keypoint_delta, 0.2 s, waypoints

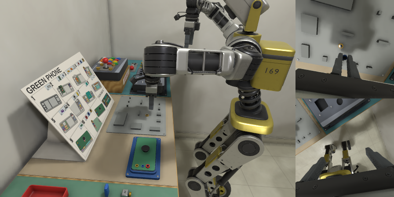R 227 224 1051, 0 100 0, 37 0 93, 110. L 25 450 771, 0 100 1, 8 0 100, 13. Base. Camera 496, 1 47 88, 100 -2 0

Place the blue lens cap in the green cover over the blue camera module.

R500500499 L500500450500500494500500506 B500500500
